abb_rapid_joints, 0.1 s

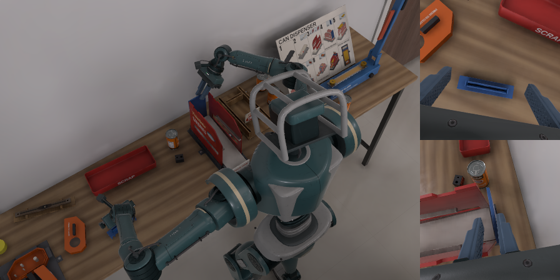R joints 81 17 -79 52 -72 72 -61, 611 -36 204, 0 57 -82, 100 0 0, 20. L joints 62 102 -92 113 -116 33 33, 375 515 110, 51 7 -86, 12 -99 -1, 110. Torso joints 461. Base. Camera -443 569 1582, 50 -30 -82, -56 -83 -4
T_ROB_R: MoveAbsJ [81.2,17.4,-79.2,51.6,-71.5,72.4,-61.3], vmax, fine, tool0;
T_ROB_R: g_MoveTo 20.4;
T_ROB_L: MoveAbsJ [62.4,102.1,-92.3,112.9,-115.9,32.8,33.0], vmax, fine, tool0;
T_ROB_L: g_MoveTo 110.0;
Set_torso [460.6];
Set_base [0.0,0.0,0.0];

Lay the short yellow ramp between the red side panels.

T_ROB_R: MoveAbsJ [83.4,23.8,-78.9,61.0,-71.8,72.9,-53.9], vmax, fine, tool0;
T_ROB_L: MoveAbsJ [62.4,102.3,-92.2,113.1,-115.9,32.9,33.0], vmax, fine, tool0;
Set_base [-0.1,0.0,0.0];
